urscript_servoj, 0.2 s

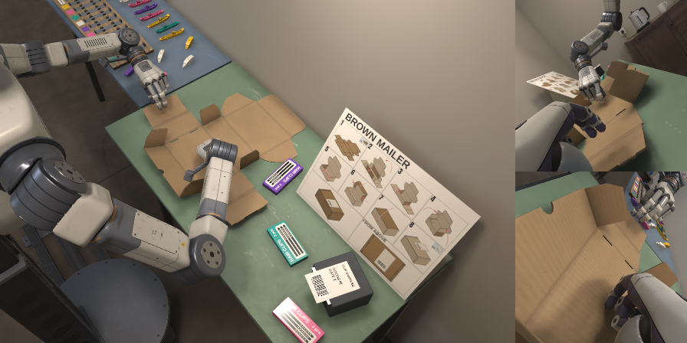R joints 31 28 -55 88 62 -52 -51, 502 -47 779, 19 0 -98, 9 100 2, 27, tips 16 18 106, 16 76 107, 6 44 74, -10 40 66, -21 39 59. L joints 34 39 -38 54 117 -86 -107, 507 261 819, -3 -47 -88, 7 88 -47, 70, tips 15 -4 124, 23 -89 126, 6 -90 125, -10 -40 66, -21 -39 59. Torso joints 761. Base. Camera 59 -784 1927, 38 45 -81, 76 -65 0
servoj([0.5437, 0.4898, -0.9633, 1.5426, 1.0735, -0.9121, -0.8826]) # right
rq_move(182) # right
set_thumb([0.016, 0.018, 0.106]) # right
set_index([0.016, 0.076, 0.107]) # right
set_middle([0.006, 0.044, 0.074]) # right
set_ring([-0.010, 0.040, 0.066]) # right
set_little([-0.021, 0.039, 0.059]) # right
servoj([0.5857, 0.6824, -0.6551, 0.9403, 2.0405, -1.5059, -1.8608]) # left
rq_move(68) # left
set_thumb([0.015, -0.004, 0.124]) # left
set_index([0.023, -0.089, 0.126]) # left
set_middle([0.006, -0.090, 0.125]) # left
set_ring([-0.010, -0.040, 0.066]) # left
set_little([-0.021, -0.039, 0.059]) # left
set_torso([0.761])
set_base([0.000, 0.000, 0.0000])

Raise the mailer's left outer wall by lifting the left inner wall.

servoj([0.5356, 0.4850, -0.9764, 1.5163, 1.0640, -0.9118, -0.8921]) # right
rq_move(179) # right
set_thumb([0.018, 0.017, 0.107]) # right
set_index([0.017, 0.077, 0.111]) # right
set_ring([-0.010, 0.040, 0.067]) # right
servoj([0.5896, 0.6563, -0.6484, 0.9103, 2.0567, -1.5214, -1.8692]) # left
rq_move(69) # left
set_thumb([0.015, -0.005, 0.124]) # left
set_ring([-0.010, -0.041, 0.066]) # left
set_torso([0.760])
set_base([0.000, 0.000, -0.0002])
